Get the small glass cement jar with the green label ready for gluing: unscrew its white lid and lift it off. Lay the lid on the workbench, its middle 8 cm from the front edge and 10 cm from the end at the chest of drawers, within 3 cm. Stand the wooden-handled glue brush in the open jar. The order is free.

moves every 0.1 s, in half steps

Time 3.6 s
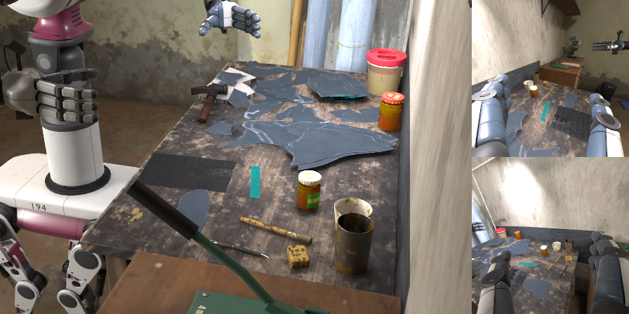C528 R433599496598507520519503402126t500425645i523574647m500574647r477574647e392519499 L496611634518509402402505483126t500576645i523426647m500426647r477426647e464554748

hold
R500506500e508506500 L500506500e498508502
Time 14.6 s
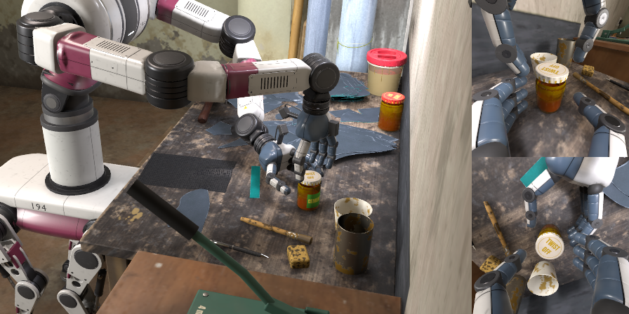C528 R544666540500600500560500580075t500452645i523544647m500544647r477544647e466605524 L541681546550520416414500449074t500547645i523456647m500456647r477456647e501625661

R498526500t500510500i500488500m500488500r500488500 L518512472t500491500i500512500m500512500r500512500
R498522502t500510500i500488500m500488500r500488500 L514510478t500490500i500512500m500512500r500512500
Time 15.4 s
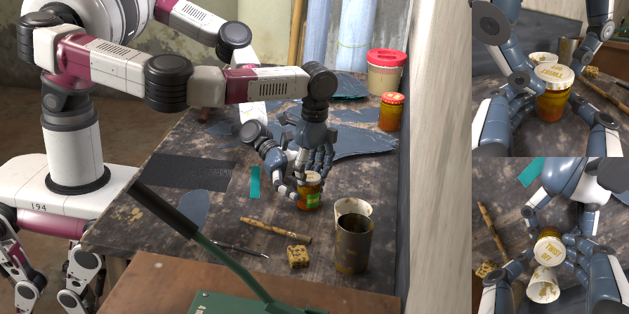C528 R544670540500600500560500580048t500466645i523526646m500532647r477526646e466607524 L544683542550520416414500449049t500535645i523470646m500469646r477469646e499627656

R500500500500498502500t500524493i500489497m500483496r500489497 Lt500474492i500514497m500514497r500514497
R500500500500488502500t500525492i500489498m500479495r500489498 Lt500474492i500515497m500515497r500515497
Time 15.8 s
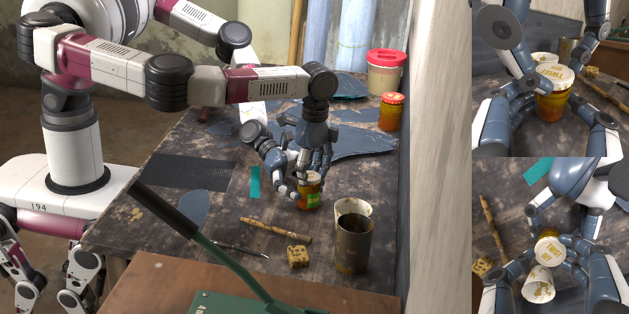C528 R544670541500600500549500587046t500468644i523522645m500532647r477522646e466607525 L544682542551520416415500448047t500534644i523470646m500470646r477470646e499627656

R500500500500434500500
R502500500500414500500
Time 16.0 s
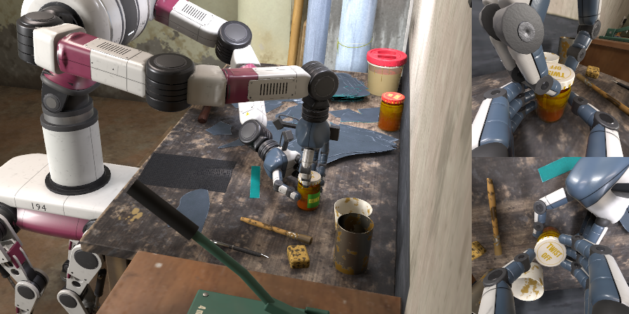C528 R544670540500600500525500597046t500468644i523522645m500532647r477522646e466607525 L544683542551520417415500448047t500535644i523470646m500470646r477470646e499627656

R500500500500402500500
R500500500500398500500
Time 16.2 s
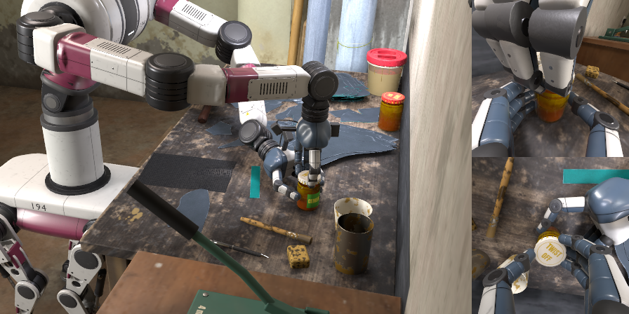C528 R544670540500600500488500599046t500467644i523522645m500531647r477523646e466607525 L544683542551520416415500448047t500534644i523470646m500470646r477470647e499627656

R500498502500398500500
R502498502500400500500
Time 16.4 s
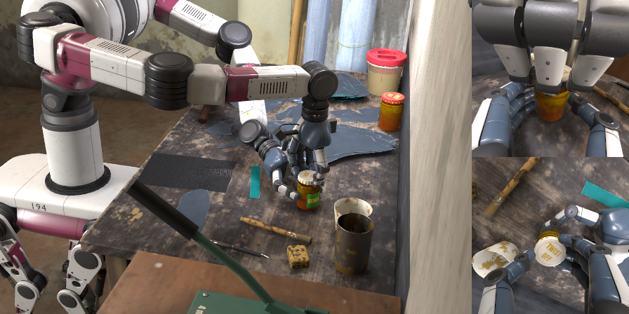C528 R544670540500600500452500588046t500467644i523522645m500531647r477523646e466606524 L544683542551520416414500448047t500534644i523470646m500470646r477470647e499627656

R502498500500400500500
R500498500500400500500
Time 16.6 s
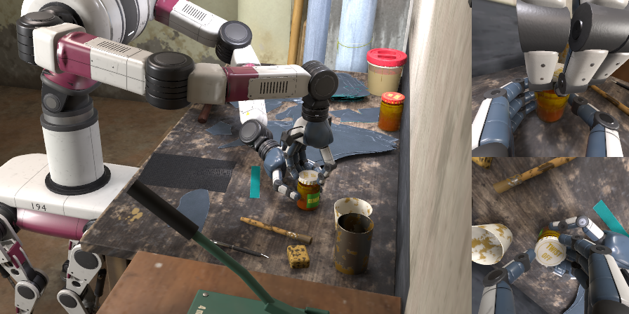C528 R544670540500600500424500565046t500468644i523522645m500532647r477523646e466606524 L544682542550520416414500448047t500534644i523470646m500470646r477470647e499627656

R500498500500400500500
R500500500500400500500
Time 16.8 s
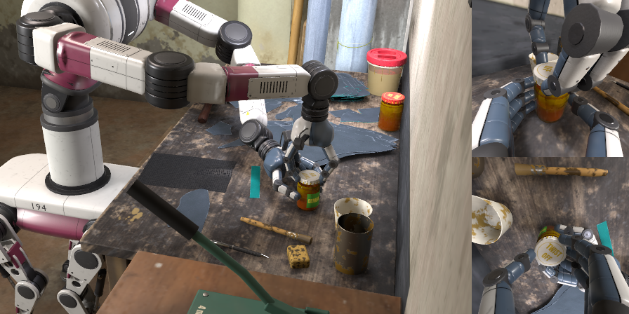C528 R544670540500600500405500532046t500468644i523522645m500532647r477523646e466605524 L544682542550520416414500448047t500534644i523470646m500470646r477470647e499627656

R502498502500400500500
R500498502500410500500
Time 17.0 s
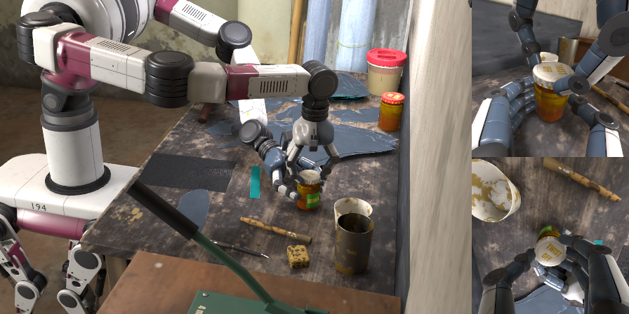C528 R544669540500600499400500497046t500468644i523522645m500532647r477523646e467605524 L544682542550520416414500449047t500534644i523470646m500470646r477470647e499627656

R500500500500422500500
R500500500500444500500
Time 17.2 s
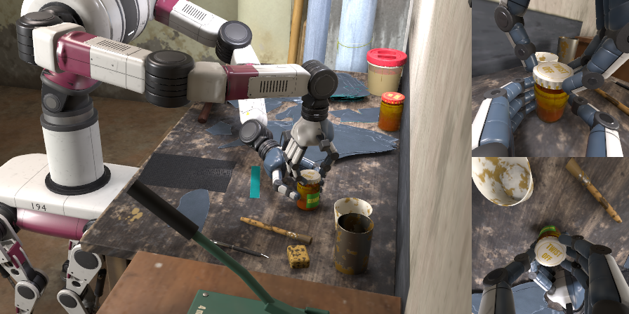C528 R544669540500600499404500470046t500468644i523522645m500532647r477523646e466605524 L544682542550520416414500449047t500534644i523470646m500470646r477470647e499627656

R502498500500466500500
R500492500500484500500
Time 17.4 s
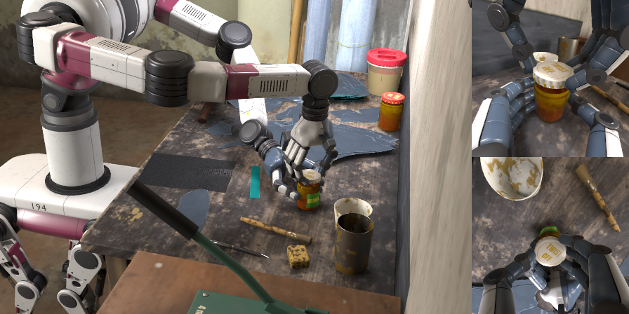C528 R544669541500600499408500461046t500468644i523522645m500532647r477523646e467605524 L544683542550520416414500449047t500534644i523470646m500470646r477470647e499627656

R500486500 Lt500480495i500511498m500511498r500511498
R500478500 Lt500493499i500504499m500504499r500504499
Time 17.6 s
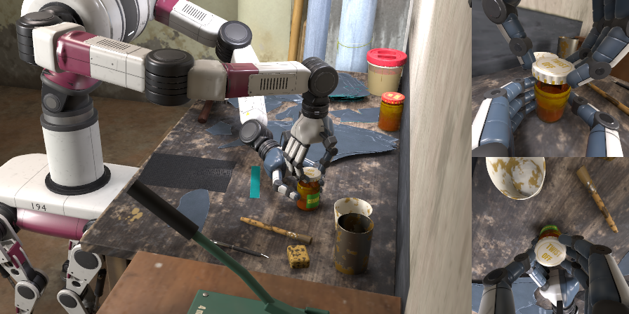C528 R544667541500600499408500460046t500468644i523522645m500532647r477523646e466604524 L544683542550521416414500449047t500535644i523470647m500469647r477470647e499627656

R500474500 Lt500501500i500499500m500499500r500499500
R500474500 Lt500502500i500498500m500498500r500498500
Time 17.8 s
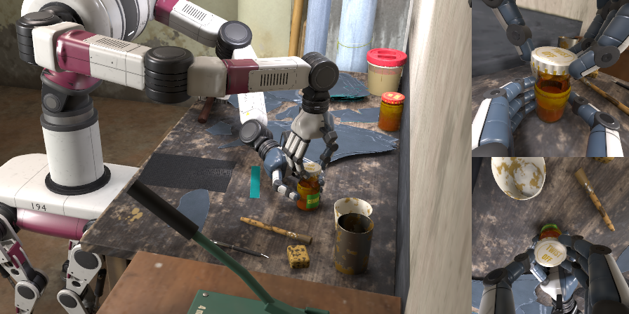C528 R544664541500600499408500460046t500468644i523521645m500531647r477523646e466602524 L544683542550521416414500449050t500536645i523469647m500468647r477469647e499627656

R500476498 Lt500503500i500497500m500497500r500497500
R500484498 Lt500504500i500496500m500496500r500496500
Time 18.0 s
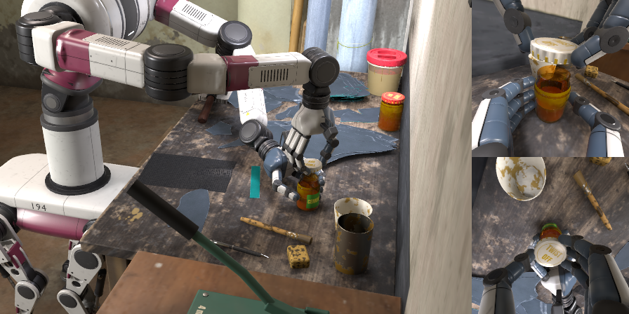C528 R544662540500600499408500460046t500468644i523521645m500531647r477523646e466601524 L544683542550520416414500449053t500538645i523468647m500467647r477467647e499627656

Re502506502 Lt500513500i500487500m500487500r500486500
Li500485500m500486500r500485500
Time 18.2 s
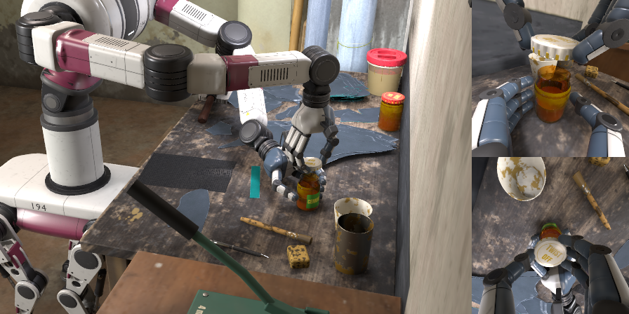C528 R544662540500600499408500460046t500468644i523521645m500531647r477523646e466601524 L544683542550520416414500449065t500543645i523461647m500460647r477460647e499627656

Lt500509500
hold
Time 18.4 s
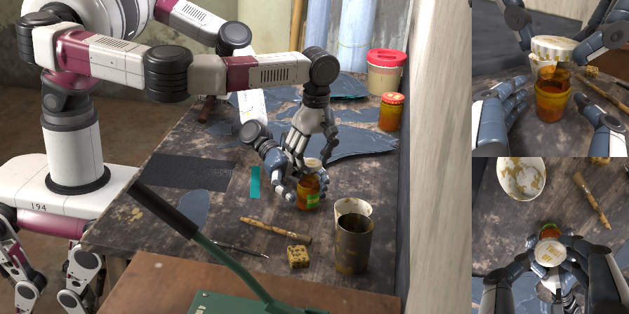C528 R544662540500600499408500460046t500468644i523521645m500531647r477523646e466602524 L544683542550520416414500449077t500548645i523454647m500454647r477453647e499627656

hold
R484498498 L492496512
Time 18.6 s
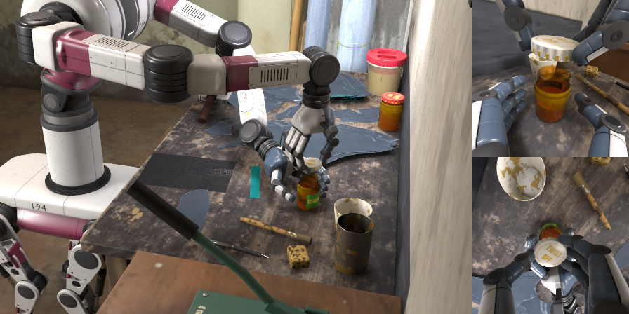C528 R544662541500600499408500460046t500468644i523521645m500531647r477523646e466602524 L543682542550520416414500449078t500549645i523453647m500453647r477452647e499627656

R464496494500504500500 L484492526
R440494488502512500500t500524493m500478494r500489497 L480486534
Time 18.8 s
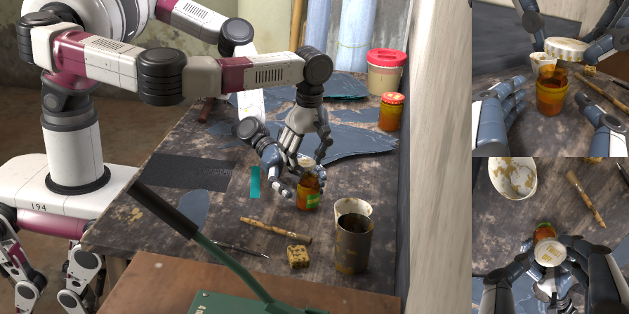C528 R539661540500600499407500463046t500468644i523521645m500531647r477523646e464602519 L541681546550520416414500448079t500549645i523452647m500453647r477452647e500626659

R422494486502518502500 L478486540e516484546
R406498485500526502500 L474482550502500502500e518480554
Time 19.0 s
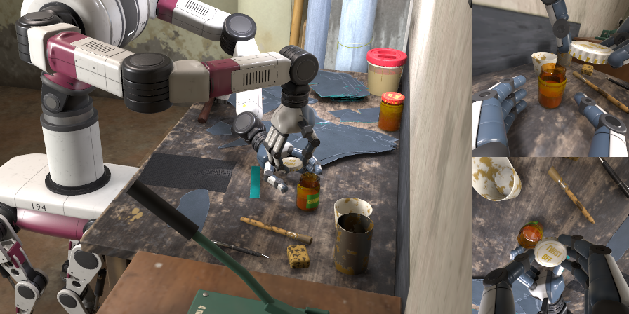C528 R530660538500600499405500470046t500468644i523521645m500531647r477523646e458602511 L539680550550521416414500448079t500549645i523452647m500453647r477452647e502624663

R398502483500532502500 L474476560
R394508483502532502500 L476468570506504504500
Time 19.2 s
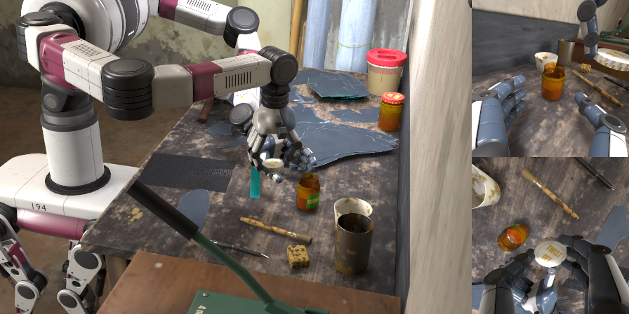C528 R519661536501600499402501482046t500468644i523521645m500531647r477523646e450602502 L536677557550522416414500448079t500549645i523452647m500453647r477452647e504621670

R394512483502532502500 L478460578512506506500
R396514483502534502500 L484454584516506508500e520394562
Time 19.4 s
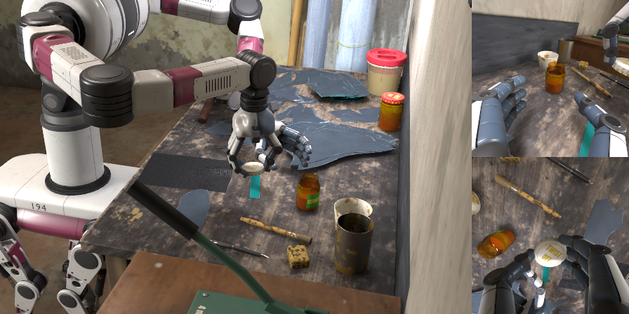C528 R507662535501600499400501494046t500468644i523521645m500531647r477523646e441602495 L534672566548528417413500450079t500549645i523452647m500453647r477452647e507613678

R396516483500534502500 L488452586516506508500e512374550
R396518481500534504500 L493452588516508508500e500368544
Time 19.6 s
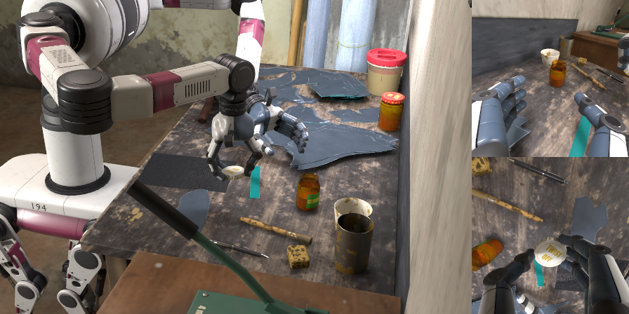C528 R496664533501600499400501506046t500468644i523521645m500531647r477523646e432603490 L533667576545534417412501452079t500549645i523452647m500453647r477452647e509600683

R396518483502534502500 L495450588518508510500e488368540
R396518483502534502500 L497450588518506510500e476368536
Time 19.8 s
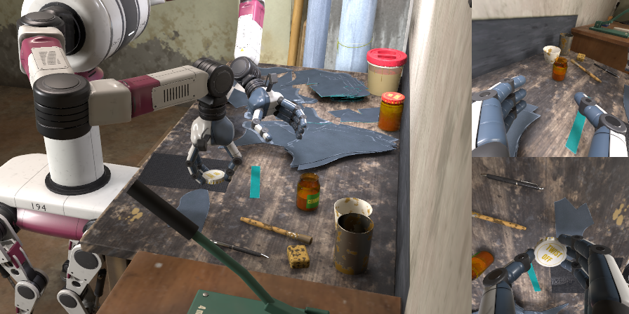C528 R485666531501600500402501519046t500468644i523521645m500531647r477523646e423603485 L532662585542540419411501455079t500549645i523452647m500453647r477452647e508586688

R396518481500532502500 L497450588518506510500e468380540
R396516483500532502500 L497450588518506510500e460390544
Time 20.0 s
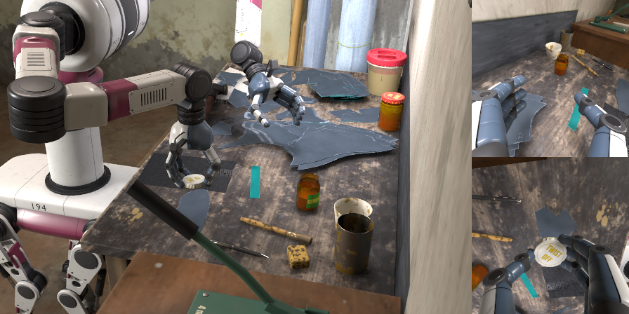C528 R474667529501600499405501530046t500468644i523521645m500531647r477523646e413603482 L531657595539546420410500456079t500549645i523452647m500453647r477452647e504573693

R396518483500534504500 L497452588516506510500e454402546
R398518483500534502500 L496452580516506508500e452424556
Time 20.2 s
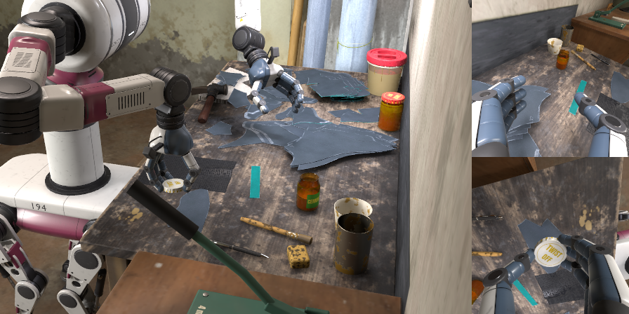C528 R463669527500600499409501542046t500468644i523521645m500531647r477523646e403603480 L531652604536552422409500458079t500549645i523452647m500453647r477452647e500563698

R398522483502532502500i500494498r500489496 L496458572514504506500
R406532485502524502500 L498470556510504504500
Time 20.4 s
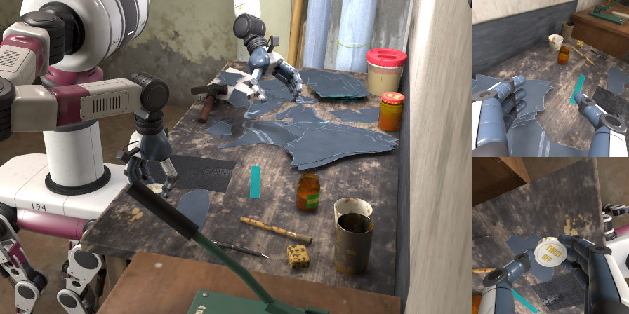C528 R452672526500600500415500552046t500468644i523521645m500531647r477523646e391602479 L530648611534556424409500459079t500549645i523452647m500453647r477452647e495557705

R418540486500514502500 L500480538
R438548488500508502500 L502488520
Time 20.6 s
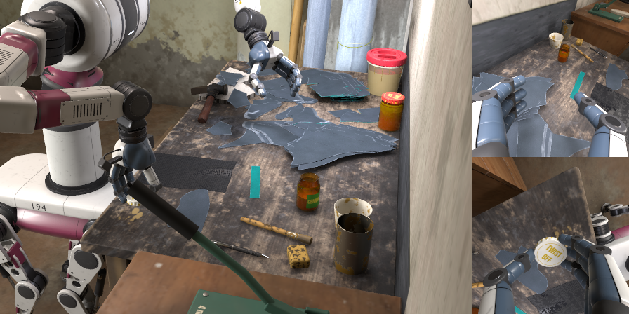C528 R443677524500600500417500556046t500468644i523521645m500531647r477523646e382601479 L530646615533557425408500460079t500549645i523452647m500453647r477452647e492556710

R458552492
R478546496500500500500
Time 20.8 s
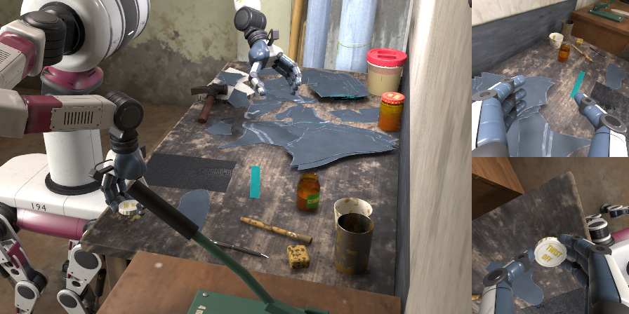C528 R440682524500600500418500557046t500468644i523521645m500531647r477523646e378601480 L530646615533557425408500460079t500549645i523452647m500453647r477452647e492556711

R492538498
R498528500
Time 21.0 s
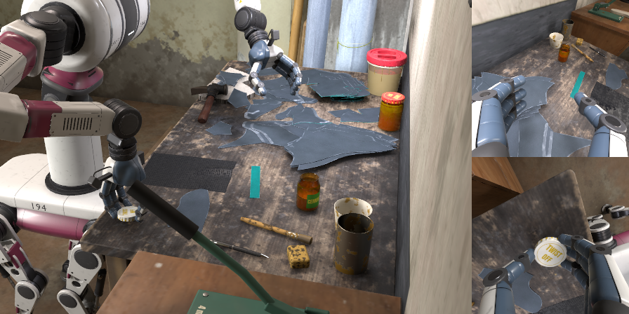C528 R439686524500600500417500556046t500468644i523521645m500531647r477523646e378602480 L530646615533557425408500460079t500549645i523452647m500453647r477452647e492556711

R500518500t500518495i500495499m500483495r500492497
R500510500t500506499i500498500m500494499r500497499
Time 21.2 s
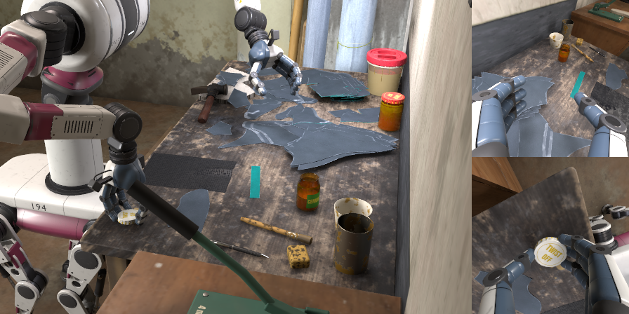C528 R439688524500600500417500556046t500468644i523521645m500531647r477523645e379602480 L530646615533557425408500460079t500549645i523452647m500453647r477452647e492556711

R500506500t500499500i500501500m500501500r500501500
Rt500498500i500502500m500502500r500502500
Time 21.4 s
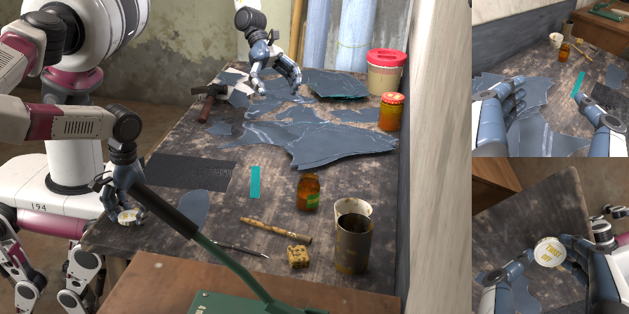C528 R439688524500600500417500556049t500465645i523522645m500532647r477524646e379602480 L530646615533557425408500460079t500549645i523452647m500453647r477452647e492556711

Rt500498500i500504500m500504500r500503500
Rt500497500i500505500m500505500r500504500
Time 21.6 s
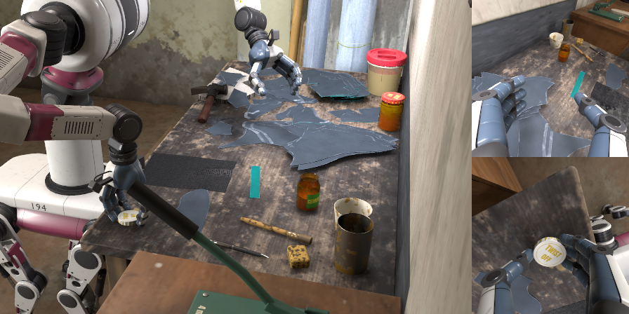C528 R439688524500600500417500556051t500464645i523524645m500532646r477525646e379602480 L530646615533557425408500460079t500549645i523452647m500453647r477452647e492556711

Rt500495500i500511500m500507500r500510500
Rt500495500i500510501r500509501
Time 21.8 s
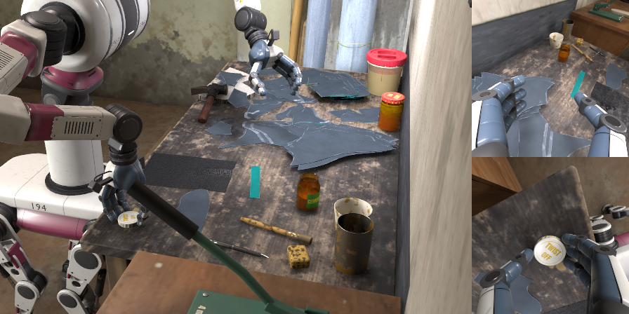C528 R439688524500600500417500556055t500462645i523530646m500535646r477530646e379602480 L530646615533557425408500460079t500549645i523452647m500453647r477452647e492556711

R500498500t500495500i500510501m500508500r500509501
R500486500t500493500i500511501m500513500r500511501
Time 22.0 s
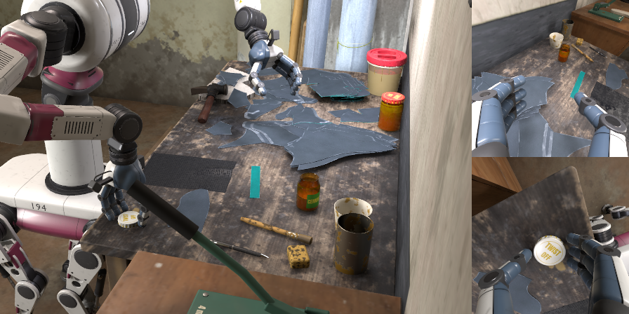C528 R439688524500600500417500556062t500459645i523535646m500539646r477535646e379602480 L530646615533557425408500460079t500549645i523452647m500453647r477452647e492556711

R502472500t500495500m500508500
R508456500i500506500m500502500
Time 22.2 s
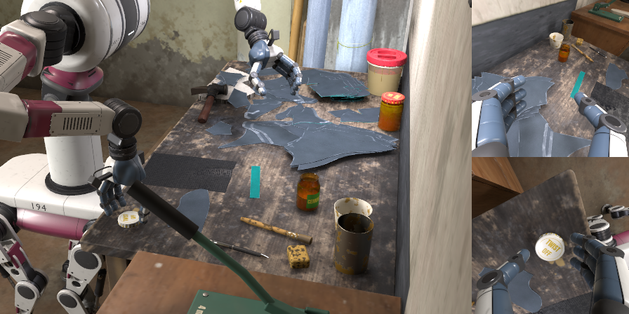C528 R439684524500600500417500556072t500456645i523541647m500546646r477541647e378602480 L530646615533557425408500460079t500549645i523452647m500453647r477452647e492556711

R514448498
R518454498
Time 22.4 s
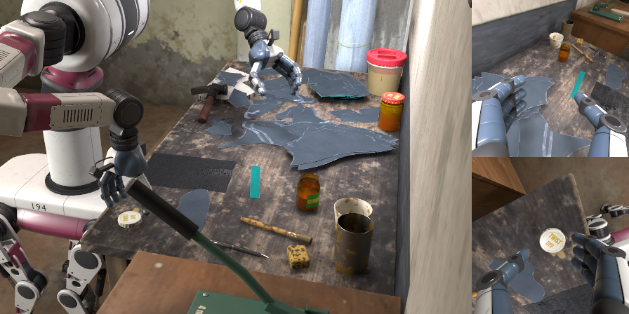C528 R441678523500600500417500556071t500455645i523542647m500544646r477543647e377601480 L530646615533557425408500460079t500549645i523452647m500453647r477452647e492556711

R520464498
R514480498m500499500
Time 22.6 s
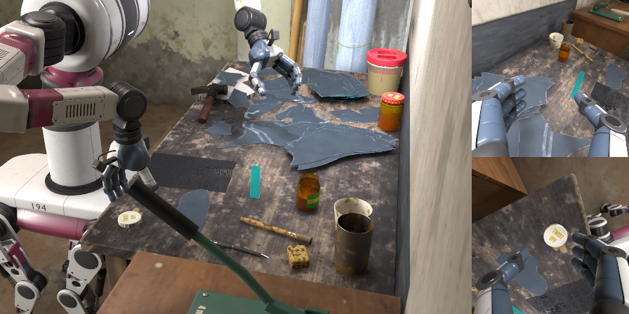C528 R443675523500600500417500556071t500455645i523543647m500544646r477543647e378600480 L530646615533557425408500460079t500549645i523452647m500453647r477452647e492556711

R504494500
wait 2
Ri500501500r500501500
Rt500494502i500511501m500505501r500511501
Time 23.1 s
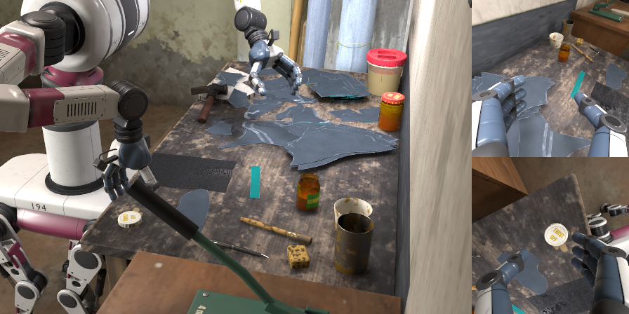C528 R443674523500600500417500556070t500455645i523543647m500543646r477543647e379600480 L530646615533557425408500460079t500549645i523452647m500453647r477452647e492556711

Rt500487503i500530499m500515502r500529499
Rt500475502i500543492m500525501r500547490
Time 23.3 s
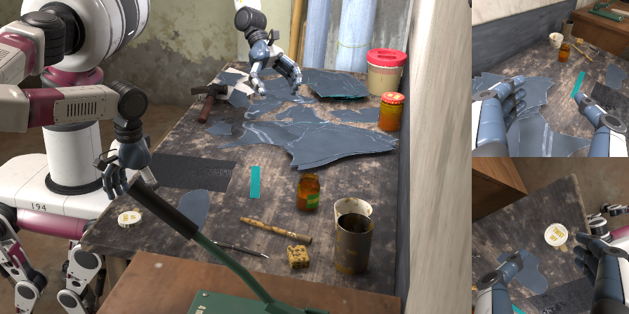C528 R443674523500600500417500556081t500450646i523554648m500549648r477554648e379600480 L530646615533557425408500460079t500549645i523452647m500453647r477452647e492556711

Rt500476500i500542486m500525499r500547483
Ri500532484r500528486
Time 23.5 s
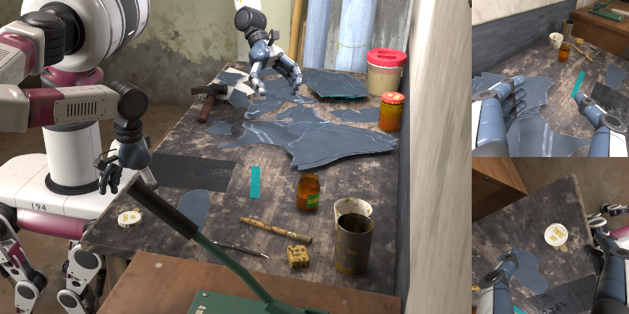C528 R443675523500600500417500556114t500435648i523583642m500566648r477587640e379600480 L530646615533557425408500460079t500549645i523452647m500453647r477452647e492556711

Rt500490498i500519488r500513491
Rt500494498r500506495
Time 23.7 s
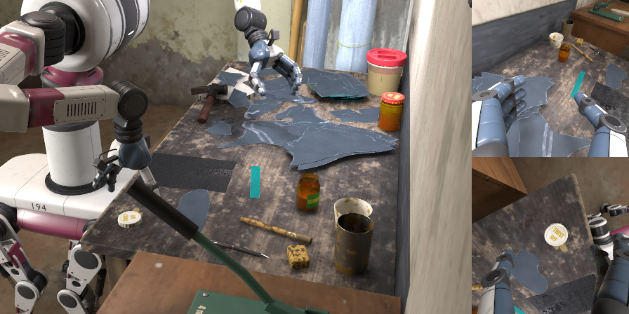C528 R443675523500600500417500556126t500428646i523599632m500573647r477597634e379600480 L530646615533557425408500460079t500549645i523452647m500453647r477452647e492556711

Rt500497499i500504497
R504500500t500503499m500496500
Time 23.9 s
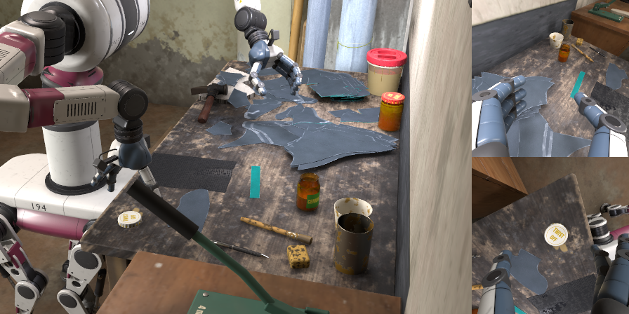C528 R443675523500600500417500556126t500425646i523602630m500573647r477600632e379600480 L530646615533557425408500460079t500549645i523452647m500453647r477452647e492556711

R518496498500504500500t500511500m500489500
R534492498500510500500t500511499m500489499
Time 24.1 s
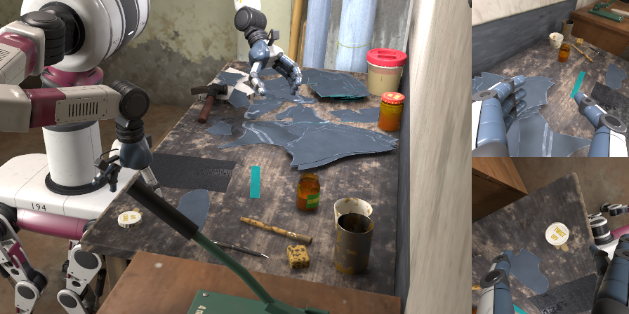C528 R445674523500600500418500557121t500429646i523603629m500568647r477602630e380600479 L530646615533557425408500460079t500549645i523452647m500453647r477452647e492556711

R546490498502518500500t500510499m500490499
R550490498502526500500t500507499m500489499
